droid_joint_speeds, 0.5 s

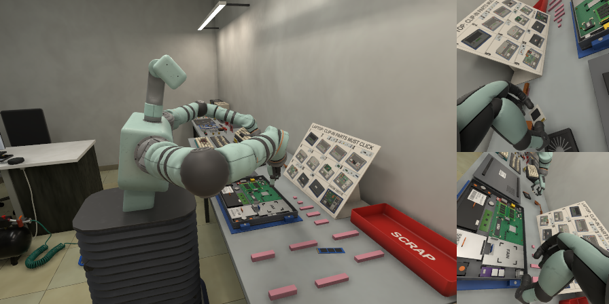R joints 69 98 -51 124 124 -58 3, 449 -249 162, 0 0 -100, 57 82 0, 19, tips 14 17 90, 14 62 91, 5 36 63. L joints 91 72 -89 83 130 -45 -20, 618 269 68, 1 1 -100, -65 76 0, 15, tips 14 -19 91, 14 -57 92, 6 -37 55. Torso joints 177. Base. Camera 127 -943 534, 22 92 -32, 97 -25 -3

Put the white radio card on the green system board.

[0.00, 0.00, 0.00, 0.00, 0.00, 0.00, 0.00, 0.76, 0.000, 0.000, 0.000, 0.000, 0.000, 0.000, 0.000, 0.000, 0.000, 0.14, -0.36, -0.01, 0.32, -0.05, -0.05, -0.12, 1.00, 0.000, 0.000, 0.000, 0.000, 0.000, 0.000, 0.000, 0.000, 0.000, 0.001, 0.000, 0.000, 0.000]
